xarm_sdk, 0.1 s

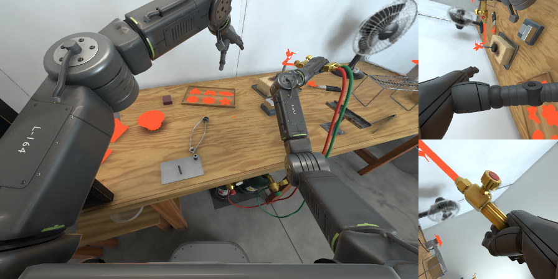R 691 -443 1002, 15 -92 -36, 49 -25 84, 0, tips 20 54 91, 17 37 54, 4 34 54, -9 31 49, -18 30 46. L 708 -44 1063, 53 29 -80, -49 87 -1, 81, tips 89 15 58, 23 -120 82, 4 -129 86, -15 -122 82, -33 -103 72. Base. Head 0 49. Camera 134 -2 1240, 66 0 -75, 0 -100 0
right.set_servo_cartesian([690.7, -443.5, 1002.1, 113.3, 24.3, 19.6])
right.set_gripper_position(0)
right.move_thumb(19.6, 54.4, 90.9)
right.move_index(17.1, 36.8, 54.0)
right.move_middle(4.0, 34.4, 54.5)
right.move_ring(-8.7, 31.1, 49.3)
right.move_little(-17.6, 29.7, 46.2)
left.set_servo_cartesian([708.1, -44.3, 1062.8, -179.5, 36.9, -150.2])
left.set_gripper_position(850)
left.move_thumb(89.3, 14.7, 57.9)
left.move_index(22.8, -120.2, 81.7)
left.move_middle(3.7, -128.7, 85.7)
left.move_ring(-15.0, -121.8, 82.2)
left.move_little(-33.3, -102.9, 72.0)
base.move(0.0, 0.0, 0.0)
head.move(0.1, 48.6)

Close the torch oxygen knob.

right.set_servo_cartesian([691.0, -442.7, 1004.3, 113.7, 24.3, 19.7])
right.move_thumb(20.5, 64.3, 83.4)
right.move_index(17.2, 37.8, 51.6)
right.move_middle(3.8, 35.3, 54.4)
right.move_ring(-9.4, 34.7, 47.5)
right.move_little(-17.2, 31.5, 43.6)
left.set_servo_cartesian([707.9, -43.9, 1062.9, -179.4, 37.0, -150.1])
left.move_thumb(89.0, 15.0, 58.2)
left.move_index(22.9, -120.3, 81.6)
left.move_middle(3.7, -128.6, 85.7)
left.move_ring(-15.0, -122.7, 80.8)
left.move_little(-33.4, -102.4, 72.4)
base.move(-0.2, -0.1, 0.0)
